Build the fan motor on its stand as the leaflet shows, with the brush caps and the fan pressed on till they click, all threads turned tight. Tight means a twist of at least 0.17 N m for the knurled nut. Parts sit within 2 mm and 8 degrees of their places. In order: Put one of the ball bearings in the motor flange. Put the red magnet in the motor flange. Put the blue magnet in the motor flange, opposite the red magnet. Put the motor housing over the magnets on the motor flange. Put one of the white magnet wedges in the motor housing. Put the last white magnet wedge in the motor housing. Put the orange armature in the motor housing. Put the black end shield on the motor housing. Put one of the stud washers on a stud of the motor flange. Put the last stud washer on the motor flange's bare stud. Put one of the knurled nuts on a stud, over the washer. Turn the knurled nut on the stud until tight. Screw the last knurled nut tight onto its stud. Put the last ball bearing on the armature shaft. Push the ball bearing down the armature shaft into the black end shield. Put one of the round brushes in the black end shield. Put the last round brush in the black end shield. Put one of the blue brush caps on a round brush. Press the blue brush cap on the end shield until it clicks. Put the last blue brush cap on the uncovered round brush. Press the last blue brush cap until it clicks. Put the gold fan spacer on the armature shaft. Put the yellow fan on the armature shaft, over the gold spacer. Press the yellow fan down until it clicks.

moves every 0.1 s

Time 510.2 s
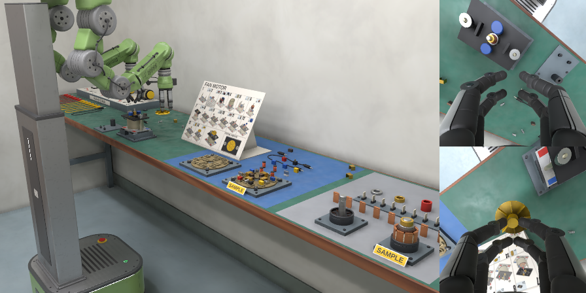C518 R434624773500600499476501597016t519485646i518516646m482508644r482492644e392589714 L389624821501600499404501529019t518518647i518482647m482482647r482518646e326582782

R452493537501478501500 L481511555501481500500
R452493537501479501500 L480511554501480500500
R452494538501480501500 L478512554501480501500
R452495538501481501500 L476512553501480501500
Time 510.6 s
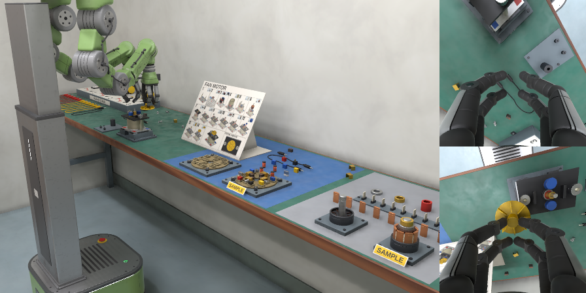C518 R414621788500600499448500586016t519485646i518516646m482508644r482492644e390586721 L380629844500600499400500501019t518518647i518482647m482482647r482518646e330584789

R455497535500483501500 L472512551502481500500e506507522
R465501527500486501500 L465511545502482500500e500509518
R477503518501490501500 L458511539501483500500
R489502508501495501500 L454510533501484500500
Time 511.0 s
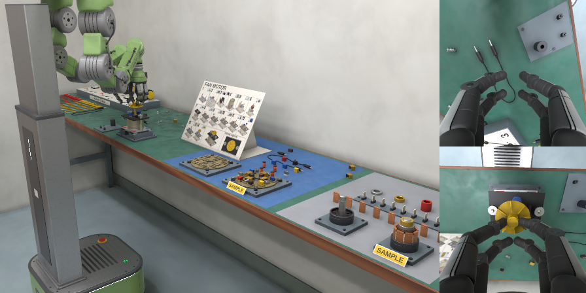C518 R400622800500600499433501574016t519485646i518516646m482508644r482492644e388586729 L369634862501600499403500477019t518518647i518482647m482482647r482518646e331586797

R496500501501498500500 L455509528502486500500
L464508520502489501500
L476506514501491501500
L488503507
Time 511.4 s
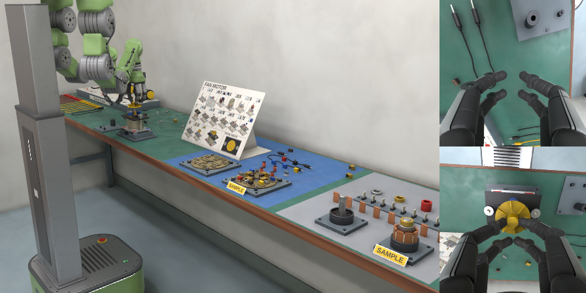C518 R398622801500600499431500572016t519485646i518516646m482508644r482492644e388587730 L351638873501600500409500458019t518518647i518482647m482482647r482518646e328587801

hold
hold
hold
hold
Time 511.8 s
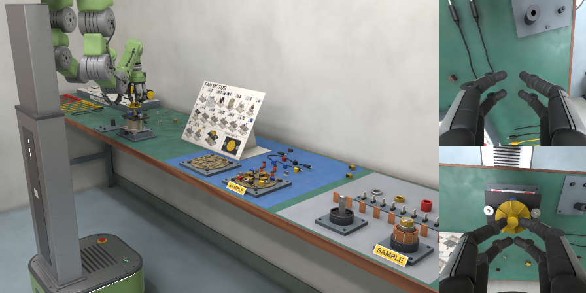C518 R398622801499600500431500572016t519485646i518516646m482508644r482492644e388587730 L350638874500600500410500457019t518518647i518482647m482482647r482518646e328587801

hold
hold
L501499498
hold
hold
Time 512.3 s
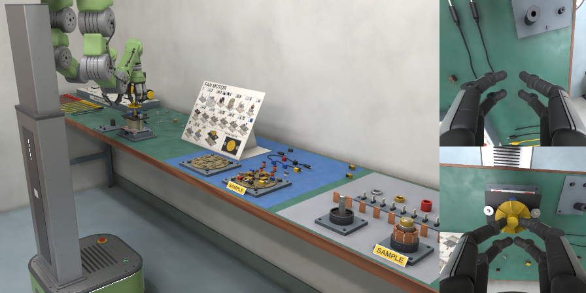C518 R398622801499600500431500572016t519485646i518516646m482508644r482492644e388587730 L350638874500600500410500457019t518518647i518482647m482482647r482518646e328587801

hold
R500503497
R500507497
R500507497
R500504498e500501499
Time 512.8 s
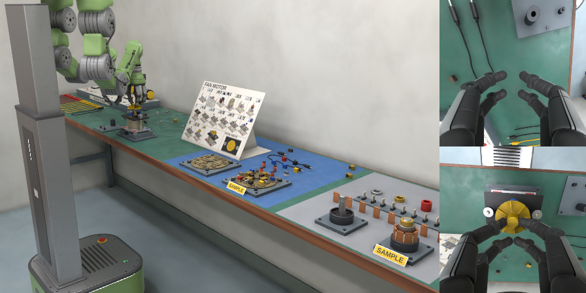C518 R398624800499600500431500572016t519485646i518516646m482508644r482492644e388588729 L350638874500600500410500457019t518518647i518482647m482482647r482518646e328587801

R500503498e500498499
R499503499e500498498
hold
hold
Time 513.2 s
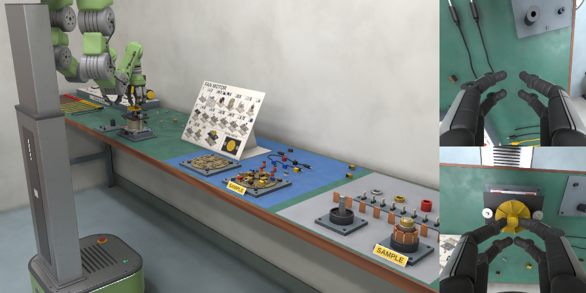C518 R398626800499600499431500572016t519485646i518516646m482508644r482492644e388588728 L350638874500600500410500457019t518518647i518482647m482482647r482518646e328587801

hold
R501503499
R500506498
R500505498
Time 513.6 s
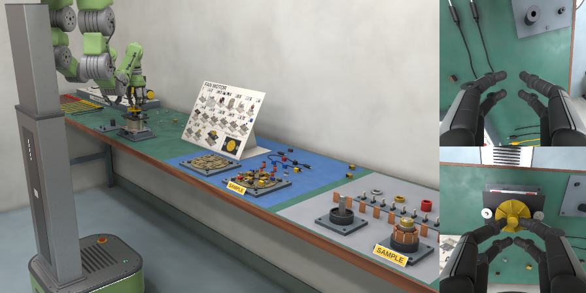C518 R398627800499600500431500572016t519485646i518516646m482508644r482492644e388589728 L350638874500600500410500457019t518518647i518482647m482482647r482518646e328587801

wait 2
Rt500504498i500495499
Rt500501500i500498500
Rt500499500i500501500m500501500r500499500
Rt500499500i500501500m500502500r500498500
Rt500498500i500502500m500503500r500497500
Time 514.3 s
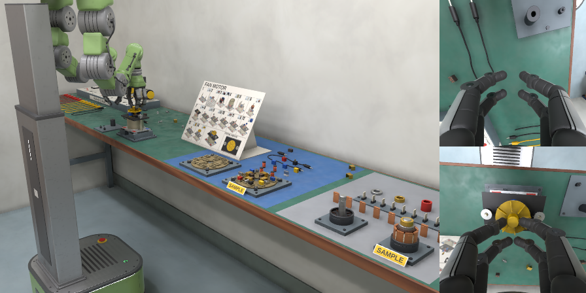C518 R398627800499600500431500572018t519484646i518518646m482509644r482492644e388589728 L350638874500600500410500457019t518518647i518482647m482482647r482518646e328587801

Rt500497500i500502500m500503500r500497500
Ri500503500
hold
hold
hold
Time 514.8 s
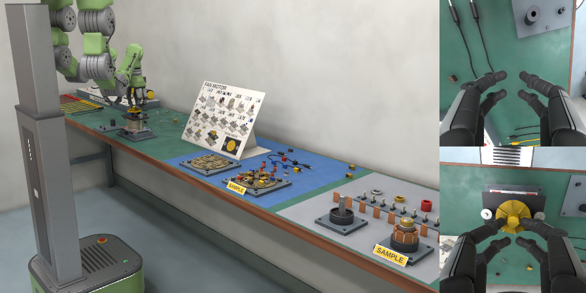C518 R398627800499600499431500572023t519481646i518520646m482512644r482489644e388589728 L350638874500600500410500457019t518518647i518482647m482482647r482518646e328587801

R500498499
R500491499i500501500
R499485499i500499500m500504501r500495501
R499489498m500506502r500493502
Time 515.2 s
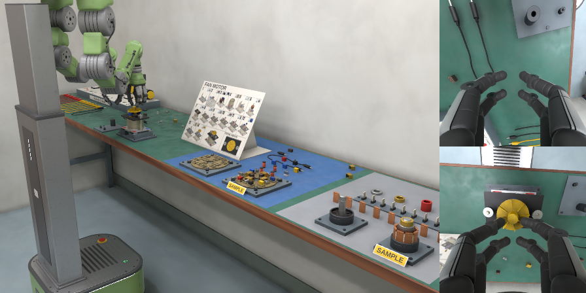C518 R398624800499600500431500572024t519481646i518521646m482513644r482488644e388587728 L350638874500600500410500457019t518518647i518482647m482482647r482518646e328587801

Rm500506502r500493502
R500499499m500504502
Rt500502500i500499500m500500501r500500501
Rt500504501i500496501m500497501r500503501
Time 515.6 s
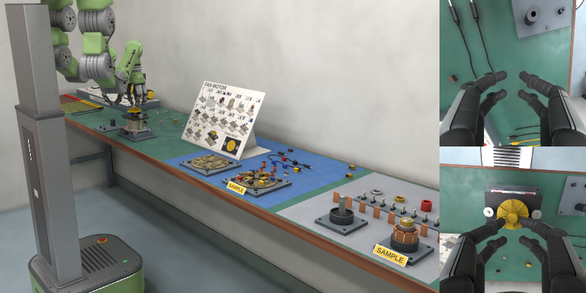C518 R398623800499600499431500572022t519482646i518519646m482518646r482482646e388586729 L350638874500600500410500457019t518518647i518482647m482482647r482518646e328587801

Rm500495500
Rt500505500i500496500m500495500r500505500
Rt500506500i500494500m500495500r500505500
Rt500506500m500495500r500505500
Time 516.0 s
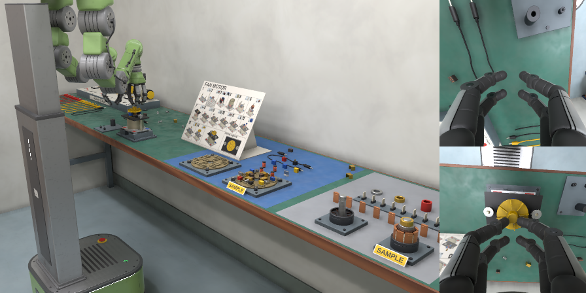C518 R398623800499600500431500572009t519488647i518514647m482512647r482487647e388586729 L350638874500600500410500457019t518518647i518482647m482482647r482518646e328587801

Rt500505500i500495500m500495500r500505500
Rt500506500i500494500m500495500r500505500
Rt500505500i500494500m500495500r500505500
Ri500494500m500495500r500505500
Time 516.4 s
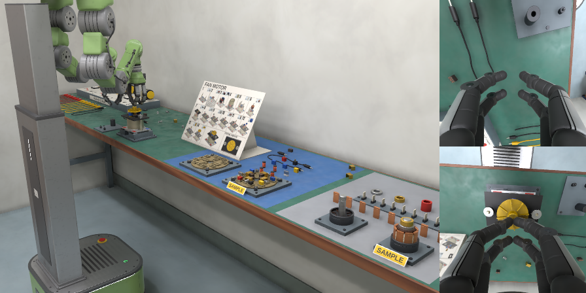C518 R398623800499600500431500572000t519494647i518508647m482507647r482492647e388586729 L350638874500600500410500457019t518518647i518482647m482482647r482518646e328587801

Rt500503498i500495498m500496498r500504498
R499500498t500505498i500493497m500494497r500506497
Rm500494497r500506497
Rm500494498r500506498
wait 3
R500502499
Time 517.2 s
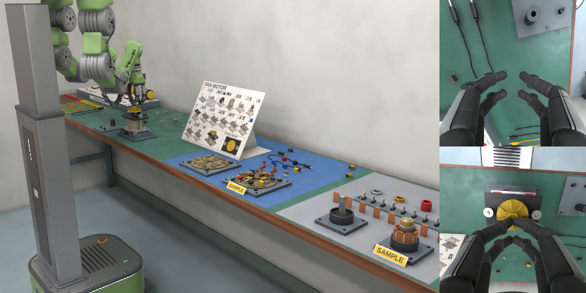C518 R398623800499600500431500572000t519495647i518507647m482506647r482493647e387586729 L350638874500600500410500457019t518518647i518482647m482482647r482518646e328587801

R500504499t500504498i500495498r500505498
R500506498m500495498
R499507498t500505497i500492496m500492496r500508496
R499509498t500509496i500487494m500487494r500513494
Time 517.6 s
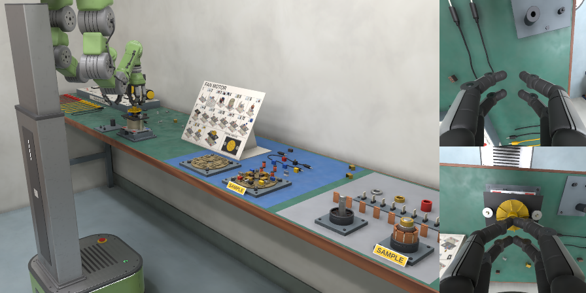C518 R398624801499600500431500572000t519495646i518507647m482506647r482494647e388587729 L350638874500600500410500457019t518518647i518482647m482482647r482518646e328587801

R500511498t500512495i500484492m500484492r500516492
R500513498i500484493
R500514497
R500514496
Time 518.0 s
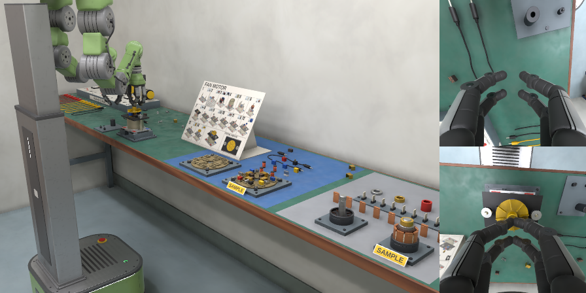C518 R397625801499600500431499572000t519497645i518507646m482505646r482494646e388588729 L350638874500600500410500457019t518518647i518482647m482482647r482518646e328587801

R500514497
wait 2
R500505497
R500495496t500509496i500485494m500485493r500515493
R503483497500503499500t500500498i500494496m500495496r500505496
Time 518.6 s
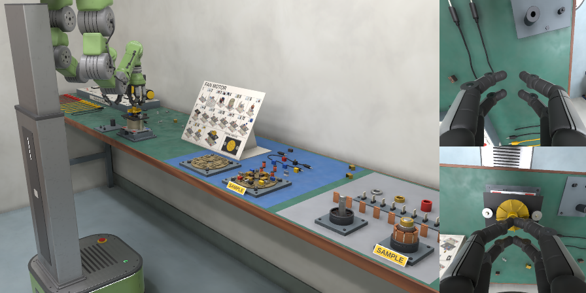C518 R397624800499600499431500572000t519496646i518507646m482505646r482494646e388587729 L350639874500600500410500457019t518518647i518482647m482482647r482518646e328587801

R510474496501507499500t500484501i500512500m500514500r500487500
R527478490501510499500t500473500i500525500m500526500r500475500
R543489484500512499500t500475501i500525501m500526501r500475501
R552495483500513499500
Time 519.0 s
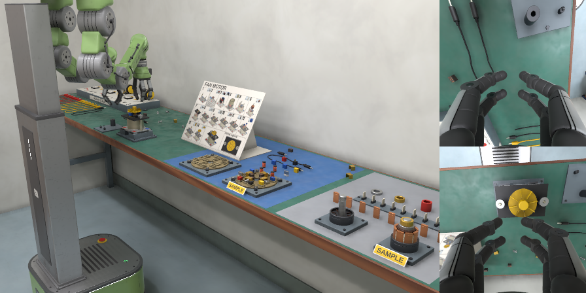C518 R408617797500600500441500580038t519472647i518526646m482526647r482475646e390582728 L350638874500600500410500457019t518518647i518482647m482482647r482518646e328587801

R551496485500512499500i500507500
R540496488500511499500
R527497491500508499500
R513498495500505499500
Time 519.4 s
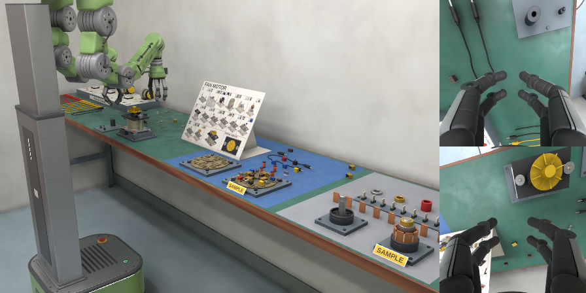C518 R424615793500600500453500588050t519467647i518532646m482533647r482468646e395581727 L350638874500600500410500457019t518518647i518482647m482482647r482518646e328587801

R503499497
R499500498500500500500
hold
hold
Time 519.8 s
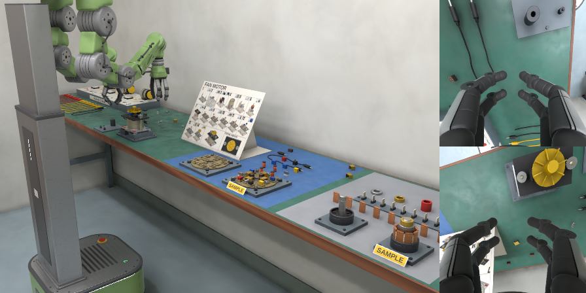C518 R426615792500600500455500589050t519467647i518533646m482533647r482467646e396581727 L350638874500600500410500457019t518518647i518482647m482482647r482518646e328587801

hold
hold
hold
hold
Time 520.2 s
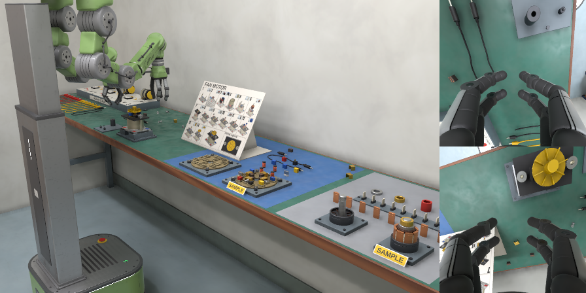C518 R426615792500600500455500589050t519467647i518533646m482533647r482467646e396581727 L350638874500600500410500457019t518518647i518482647m482482647r482518646e328587801

hold
hold
hold
hold
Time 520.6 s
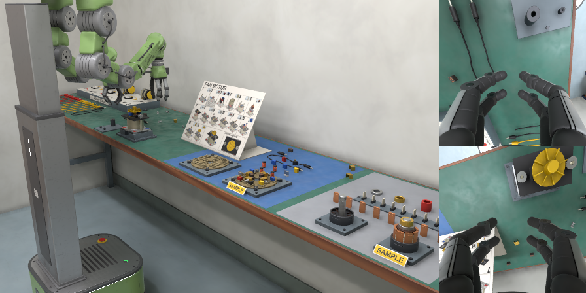C518 R426615792500600500455500589050t519467647i518533646m482533647r482467646e396581727 L350638874500600500410500457019t518518647i518482647m482482647r482518646e328587801

hold
hold
hold
hold
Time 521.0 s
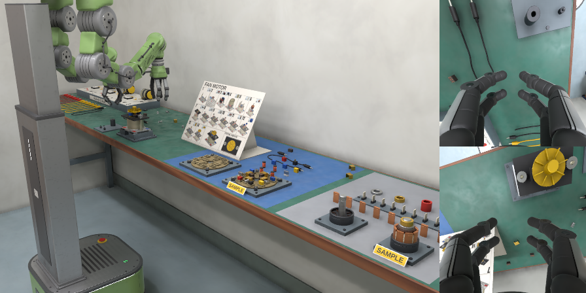C518 R426615792500600500455500589050t519467647i518533646m482533647r482467646e396581727 L350638874500600500410500457019t518518647i518482647m482482647r482518646e328587801

done
